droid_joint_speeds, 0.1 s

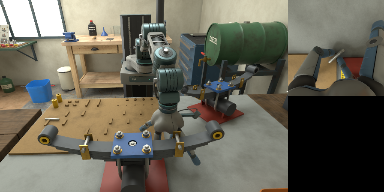R joints -21 15 59 55 0 66 52, 732 116 23, 0 0 -100, 70 -71 0, 18, tips 0 -18 158, 122 0 139, 0 18 158, -122 0 139. Torso joints 591. Base. Camera 1216 36 487, -89 1 -46, 2 100 -2

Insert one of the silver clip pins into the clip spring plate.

[0.00, -0.01, 0.02, -0.02, 0.00, 0.00, 0.00, 0.89, 0.000, 0.000, 0.000, 0.000, 0.000, 0.000, 0.000, 0.000, 0.000, 0.000, 0.000, 0.000, 0.000, 0.000, 0.000, 0.00]
